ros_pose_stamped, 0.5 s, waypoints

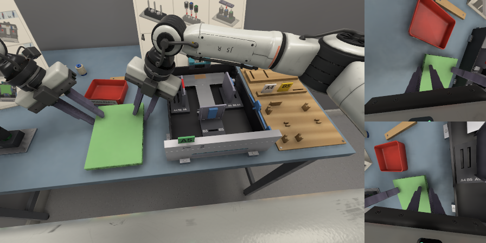R 458 90 40, -1 41 -91, -33 -86 -38, 25. L 457 232 39, 1 -40 -92, 36 -86 38, 26. Base. Head -6 56. Camera 140 -7 447, 56 -5 -83, -10 -100 0
right_pose: {position: {x: 0.4581, y: 0.0901, z: 0.0398}, orientation: {x: -0.965, y: 0.162, z: 0.041, w: 0.204}}
right_gripper: {position: 0.0255}
left_pose: {position: {x: 0.4573, y: 0.2324, z: 0.0395}, orientation: {x: 0.963, y: 0.178, z: -0.034, w: 0.202}}
left_gripper: {position: 0.0260}
base: {forward: 0.0000, left: 0.0000, turn_left: 0.000}
head: {pan: -0.098, tilt: 0.978}

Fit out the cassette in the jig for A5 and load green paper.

right_pose: {position: {x: 0.4583, y: 0.0979, z: 0.0562}, orientation: {x: -0.962, y: 0.164, z: 0.040, w: 0.213}}
right_gripper: {position: 0.0237}
left_pose: {position: {x: 0.4571, y: 0.2205, z: 0.0553}, orientation: {x: 0.961, y: 0.175, z: -0.036, w: 0.213}}
left_gripper: {position: 0.0243}
